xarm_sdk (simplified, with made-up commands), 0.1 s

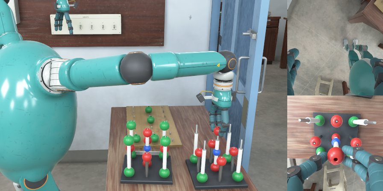R 392 -615 165, -1 -1 -100, 49 87 -1, 24, tips 0 -21 145, 12 20 146, -12 20 146. L 294 326 389, 0 0 -100, 0 -100 0, 126, tips 0 75 145, 12 -74 147, -12 -74 147. Base. Camera -439 -1275 657, 58 74 -34, 79 -61 1
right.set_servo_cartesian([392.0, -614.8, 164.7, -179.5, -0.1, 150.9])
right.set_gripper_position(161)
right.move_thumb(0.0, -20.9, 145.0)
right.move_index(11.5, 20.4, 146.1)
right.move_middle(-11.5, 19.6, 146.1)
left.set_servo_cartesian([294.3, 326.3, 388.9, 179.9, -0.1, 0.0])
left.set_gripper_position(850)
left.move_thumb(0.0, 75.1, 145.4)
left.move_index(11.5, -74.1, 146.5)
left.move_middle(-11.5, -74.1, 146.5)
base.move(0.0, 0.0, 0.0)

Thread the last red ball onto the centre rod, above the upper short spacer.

right.set_servo_cartesian([392.9, -614.3, 152.7, -179.5, -0.1, 151.0])
right.set_gripper_position(60)
right.move_thumb(0.0, -13.4, 142.7)
right.move_index(11.5, 14.9, 145.1)
right.move_middle(-11.5, 14.2, 144.6)
left.set_servo_cartesian([294.4, 326.3, 388.9, 179.9, -0.1, 0.0])
base.move(-0.2, -0.1, 0.0)
